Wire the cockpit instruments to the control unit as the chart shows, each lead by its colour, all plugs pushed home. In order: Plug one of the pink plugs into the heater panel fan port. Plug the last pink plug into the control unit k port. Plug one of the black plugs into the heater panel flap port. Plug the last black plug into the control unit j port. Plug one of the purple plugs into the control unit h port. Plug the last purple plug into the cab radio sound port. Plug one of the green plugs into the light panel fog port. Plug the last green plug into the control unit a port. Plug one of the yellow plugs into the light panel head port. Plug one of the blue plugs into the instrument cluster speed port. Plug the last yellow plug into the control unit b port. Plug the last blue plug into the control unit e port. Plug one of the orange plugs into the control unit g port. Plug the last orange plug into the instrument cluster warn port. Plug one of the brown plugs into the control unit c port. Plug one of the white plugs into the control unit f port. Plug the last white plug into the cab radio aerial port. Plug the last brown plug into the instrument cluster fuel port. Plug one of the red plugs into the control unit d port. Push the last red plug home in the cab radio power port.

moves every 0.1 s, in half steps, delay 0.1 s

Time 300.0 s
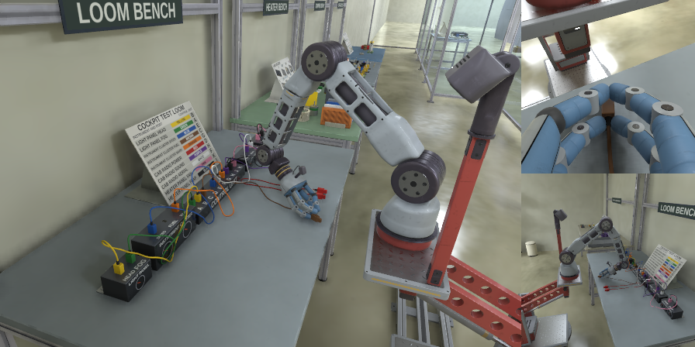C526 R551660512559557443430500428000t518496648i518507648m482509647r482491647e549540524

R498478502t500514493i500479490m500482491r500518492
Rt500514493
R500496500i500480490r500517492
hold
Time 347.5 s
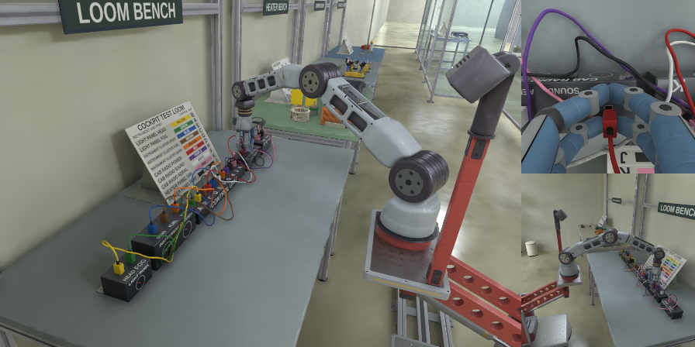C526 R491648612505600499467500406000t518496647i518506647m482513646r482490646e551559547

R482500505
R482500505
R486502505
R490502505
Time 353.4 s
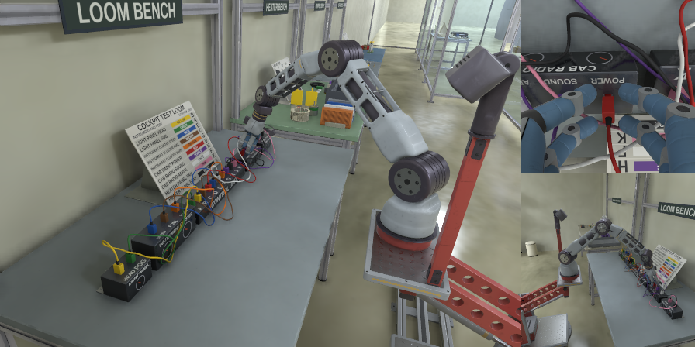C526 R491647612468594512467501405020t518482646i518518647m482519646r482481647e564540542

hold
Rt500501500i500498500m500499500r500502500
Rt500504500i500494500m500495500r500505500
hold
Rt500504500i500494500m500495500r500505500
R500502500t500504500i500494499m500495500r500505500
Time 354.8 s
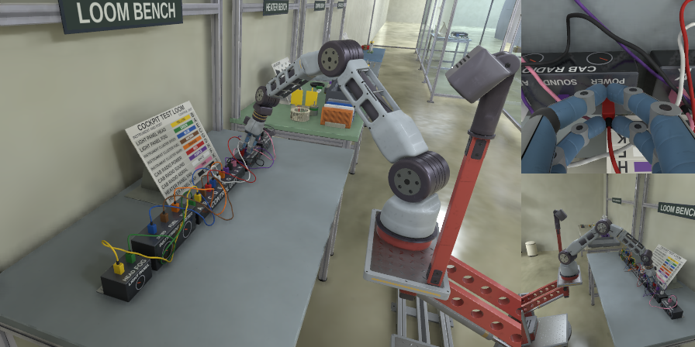C526 R491648612468594511467500405000t518493647i518505648m482511646r482489646e564540542

Rt500504498i500493497m500497499r500503499
Rt500508496i500486494m500491497r500509497
Rt500509496i500485493m500490497r500510497
R500508500t500510496i500485493
R502514500t500510495i500484492m500490496r500510496
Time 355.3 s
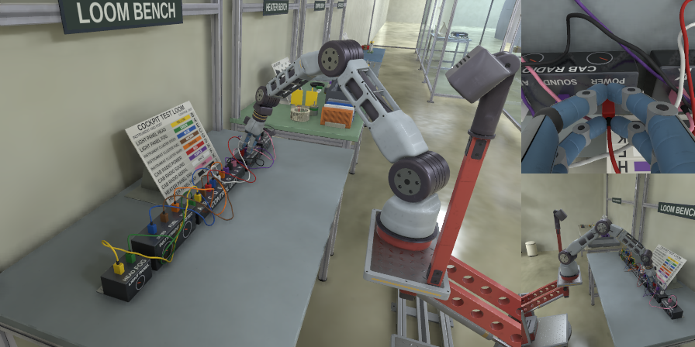C526 R491647612468594512467500405000t518494648i518505649m482509646r482492646e564540542

R502522500t500511494i500483491m500489495r500511495
R502526500t500512494i500481490m500487494r500512494
R500528500t500513494i500480490m500486494r500514494
R502524498t500514493i500479489m500485493r500515493
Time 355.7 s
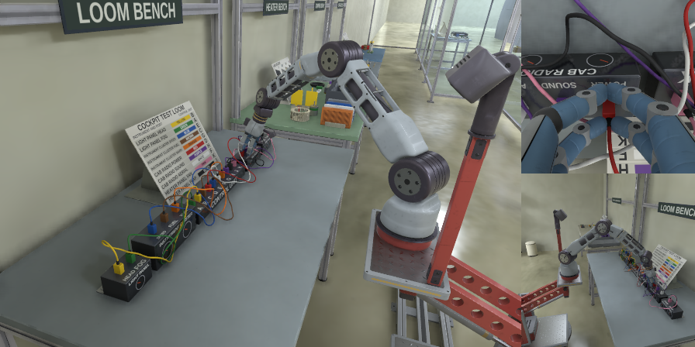C526 R491649612467594512467501405000t518494647i518504648m482509646r482492646e564541542

R502524498i500478488m500484493r500516493
hold
R502524498
hold
R502522498
R502510500
R500500500i500479488r500515493
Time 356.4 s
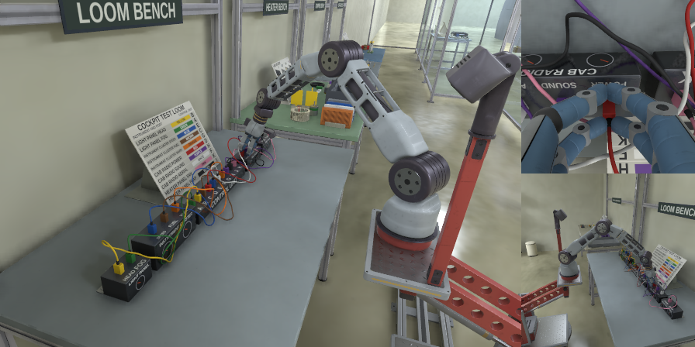C526 R491649612466593512467501405000t518494647i518504648m482510645r482492645e564541543

R500496500498500498500t500509495i500486492m500488495r500510495
R500496500t500499498i500499497m500497499r500501499
R500494500t500493499i500508498m500504500r500495500
Rt500493500i500509499m500505501r500494501
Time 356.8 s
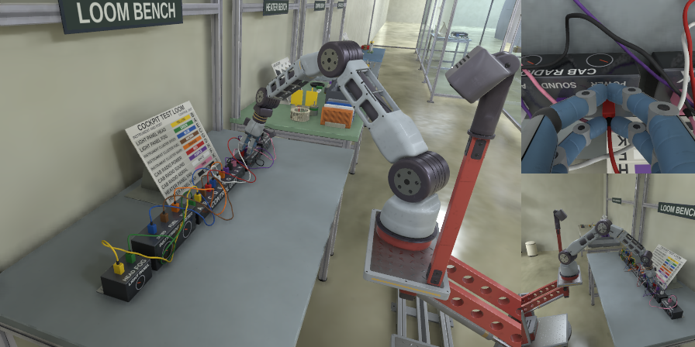C526 R491649612467594511468500405000t518493647i518505647m482509646r482492646e564541543

Rm500505501r500494501
Rm500502501r500497501
Rr500499500
hold
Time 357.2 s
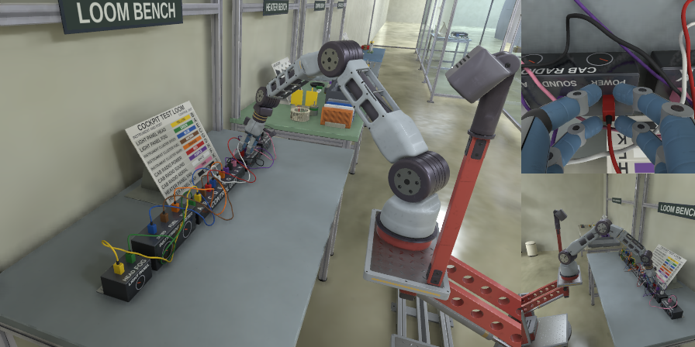C526 R491648612468594511467500405011t518486647i518514646m482514647r482486647e564541542

R502498500
R510486497
R518468493
R531440482
R542420469t500498500i500502500m500501500r500498500
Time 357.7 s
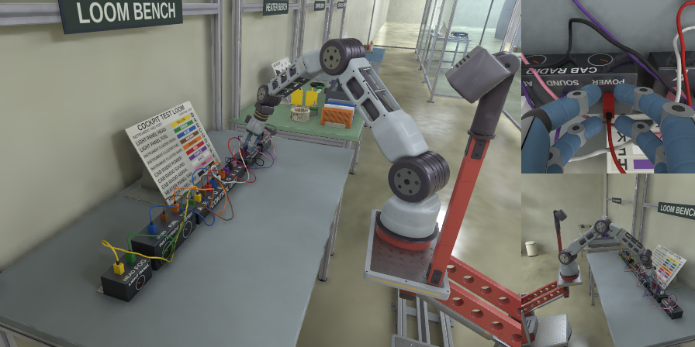C526 R493645611467594511468500405011t518486647i518514646m482514647r482486646e565538541

R549406455500500502500t500495500i500505500m500505500r500495500
R546410449500500502500t500492500i500508500m500508500r500492500
R544410443t500490500i500511500m500511500r500490500
R540412439500500500500t500489500i500512500m500512500r500489500
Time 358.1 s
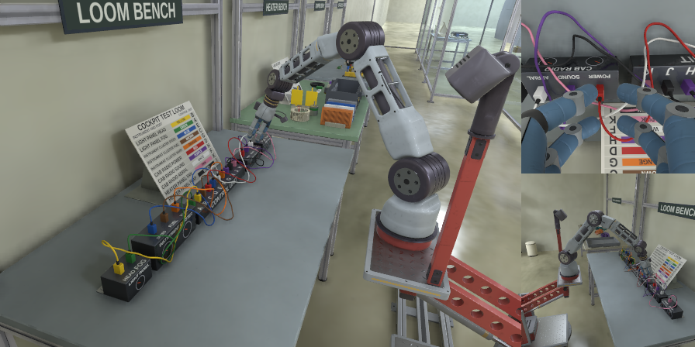C526 R502627603466593512467500405020t518481647i518518646m482518647r482482646e576524530

R538414434500500502500t500489500i500512500m500512500r500488500
R537416432t500489500i500512500m500512500r500488500
R537416430t500489500i500512500m500511500r500488500
R535416430500500500500t500489500i500512500m500512500r500488500
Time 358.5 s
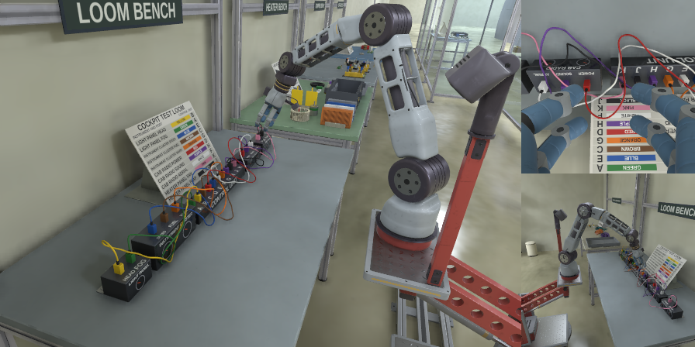C526 R510609590465593512467500406048t518467647i518532647m482532647r482468646e587513515

R535416430500500502500t500489500i500512500m500512500r500488500
R535416430500500502500t500489500i500511500m500512500r500488500
R537414430t500489500i500511500m500511500r500488500
R537416430500500502500t500489500i500511500m500511500r500489500
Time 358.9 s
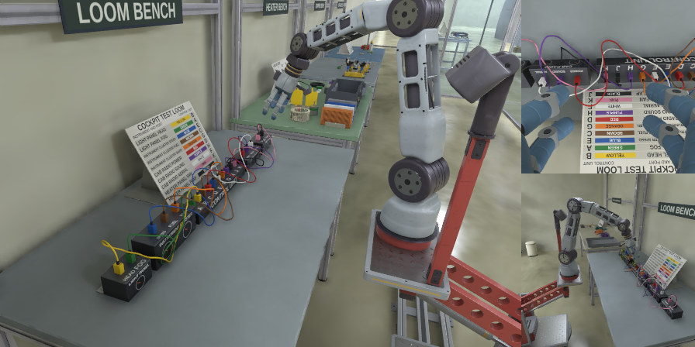C526 R518592575464592513467500406077t518453647i518546647m482546647r482454647e600506499

R537416430t500489500i500512500m500511500r500489500
R535416430t500489500i500512500m500512499r500489500
R535416432500498500500t500488500i500512500m500512499r500488500
R535416432500498502500t500489500i500511500m500512500r500489500
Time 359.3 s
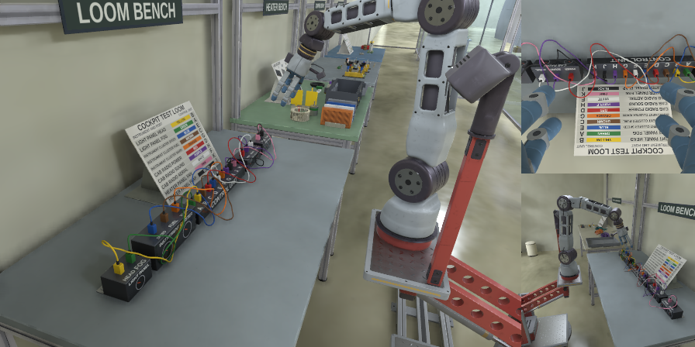C526 R525574561463592513467500406105t518439647i518560647m482560647r482440647e613503484

R537416430t500491500i500510500m500510500r500490500
R537416430
R537416430500500502500i500502500
R535416430
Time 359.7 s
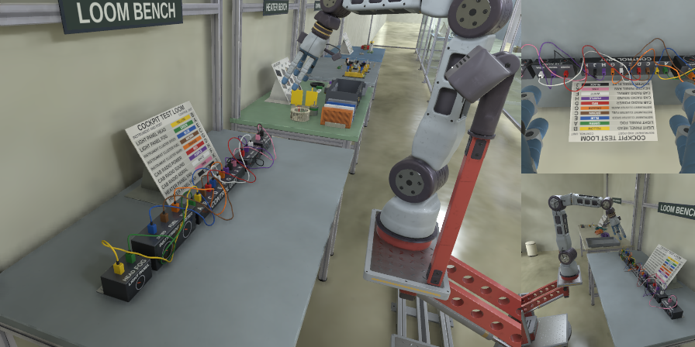C526 R533557546462591514467500405126t518426647i518574647m482574647r482426647e625503472

R535416432
R532420436
R530430442
R525442452500500502500
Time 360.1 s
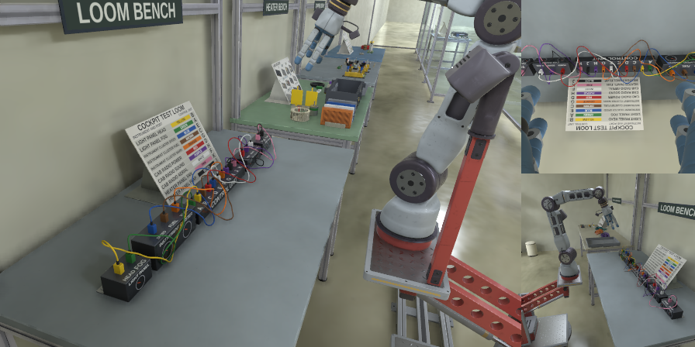C526 R540539532461591514467500406126t518426647i518574647m482574647r482426647e635505465

R516460467
R509474479
R503490492
hold
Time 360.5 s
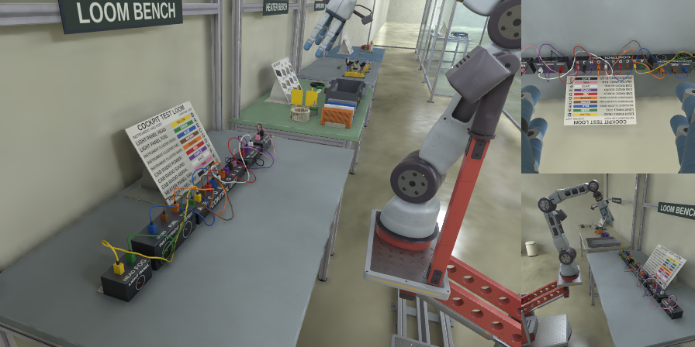C526 R543530524460591514467500406126t518426647i518574647m482574647r482426647e640507463

hold
hold
hold
hold
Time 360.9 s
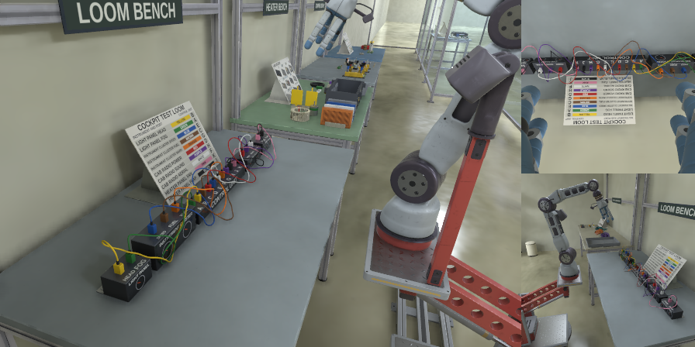C526 R544530524460591514467500406126t518426647i518574647m482574647r482426647e640507463

hold
hold
hold
hold
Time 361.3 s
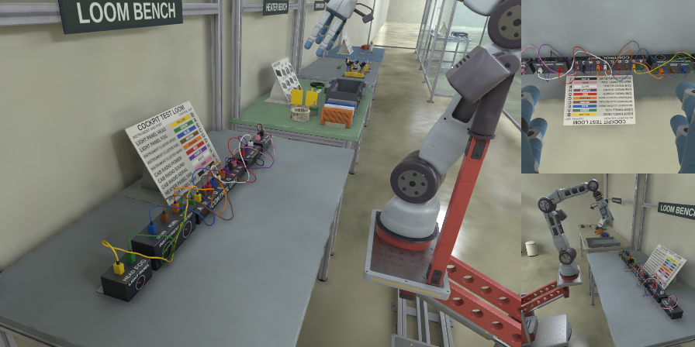C526 R544530524460591514467500406126t518426647i518574647m482574647r482426647e640507463

done
